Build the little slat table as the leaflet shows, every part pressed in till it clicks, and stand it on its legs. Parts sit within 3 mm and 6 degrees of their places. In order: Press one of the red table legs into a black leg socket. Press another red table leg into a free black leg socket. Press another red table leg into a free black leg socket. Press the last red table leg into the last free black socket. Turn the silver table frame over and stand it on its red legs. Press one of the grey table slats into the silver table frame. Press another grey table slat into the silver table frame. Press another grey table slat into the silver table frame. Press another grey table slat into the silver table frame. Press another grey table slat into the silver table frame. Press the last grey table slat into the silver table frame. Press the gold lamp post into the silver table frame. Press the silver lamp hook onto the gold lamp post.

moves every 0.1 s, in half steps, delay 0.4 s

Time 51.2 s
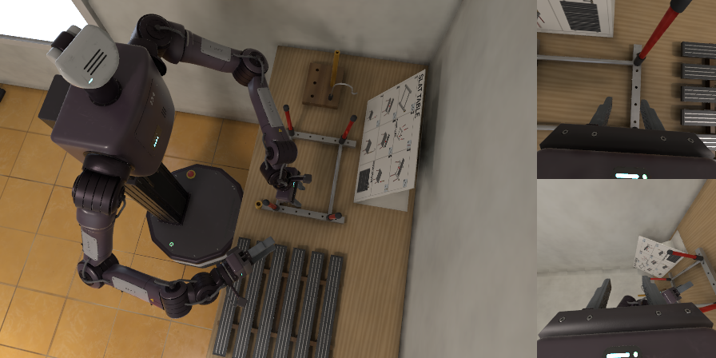C571 R485789303583506555498600492055e358803290 L505859350536593491478499402050e466783429

hold
L499498502
hold
hold
hold
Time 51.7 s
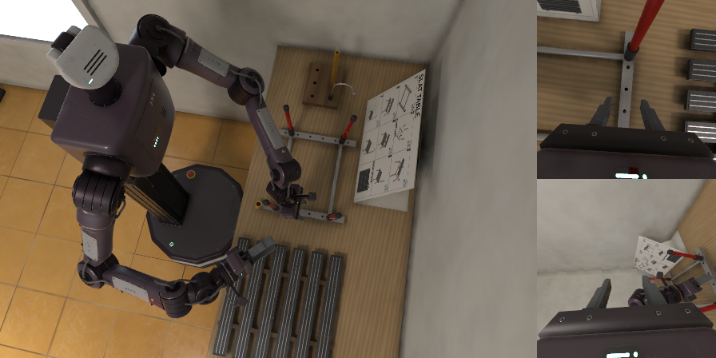C571 R485789303583506555498600492055e358803290 L507870346533594493480500402050e464784422

L499498504
R497496505 L498500506
hold
R497498505
hold
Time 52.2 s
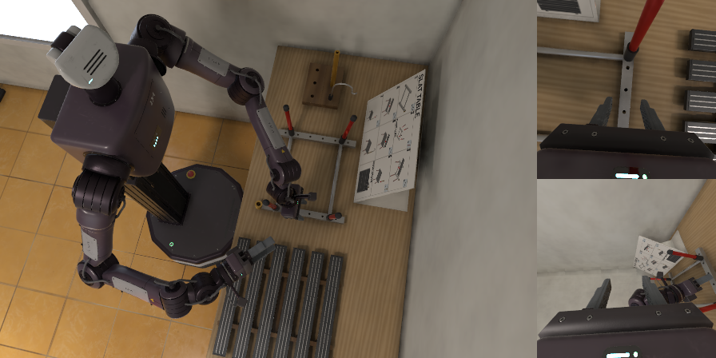C571 R485789303583506555498600492055e358803290 L507870346534594493480500402050e464784422

hold
L504512501
L512526501
L513532499
L513534499
L510530499
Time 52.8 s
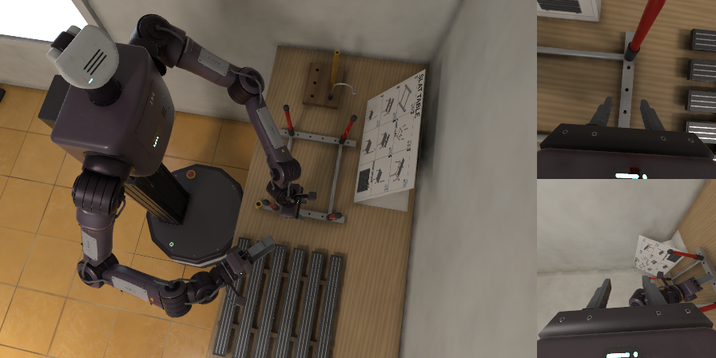C571 R485789304583506555498600492055e358803290 L508872346534594493480500402050e464784422

L506522502500500500460
L502512504500498500460
L501504503500500500460
hold
L498498503500500500463
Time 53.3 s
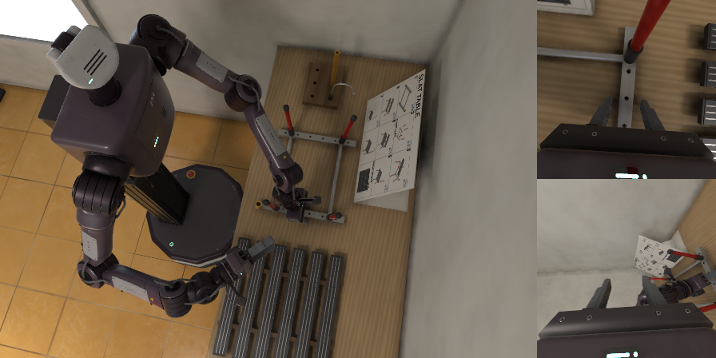C571 R485789304583506555498600492055e358803290 L511880345533594493480500402050e461785416

hold
hold
hold
hold
hold
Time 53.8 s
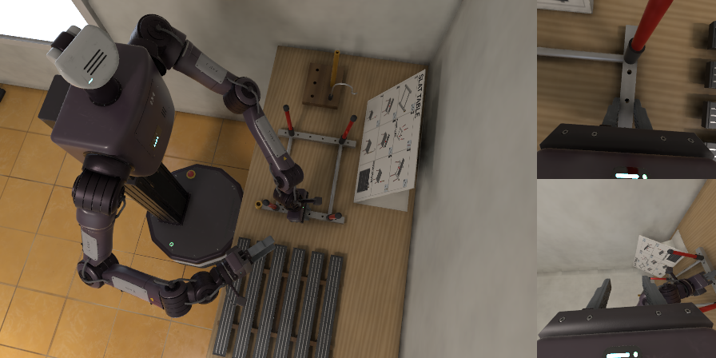C571 R485789304583506555498600492055e358803290 L512881345533594494480500402024e461785415

hold
L496476502492500502500
L496454502483500503500
L501428503473498504500
L499412502468500505500
L500402500465500506500
L499402497464500507500
L498404496464500507500
L497406498464500507500
